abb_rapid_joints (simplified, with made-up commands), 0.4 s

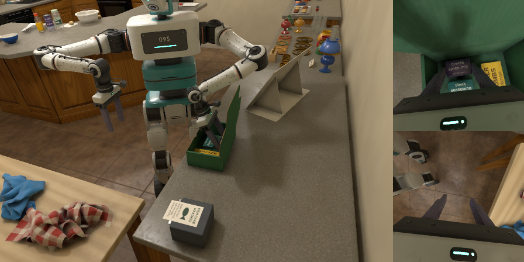R joints 91 62 -92 124 89 -89 -3, 371 -251 152, 0 0 -100, 91 -41 0, 73. L joints 82 30 -111 109 61 -93 151, 425 213 26, 19 42 -89, 91 -41 0, 79. Torso joints 391. Base. Camera 1354 64 781, -81 3 -59, 9 99 -7
T_ROB_R: MoveAbsJ [90.9,62.2,-92.0,124.4,89.4,-88.8,-3.3], v10, fine, tool0;
T_ROB_R: g_MoveTo 73.4;
T_ROB_L: MoveAbsJ [82.1,29.7,-111.3,108.8,60.9,-92.5,151.1], v10, fine, tool0;
T_ROB_L: g_MoveTo 79.3;
Set_torso [391.4];
Set_base [0.0,0.0,0.0];

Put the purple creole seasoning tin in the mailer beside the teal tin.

T_ROB_L: MoveAbsJ [81.8,30.2,-111.3,109.1,60.4,-92.0,151.3], v10, fine, tool0;
T_ROB_L: g_MoveTo 95.3;
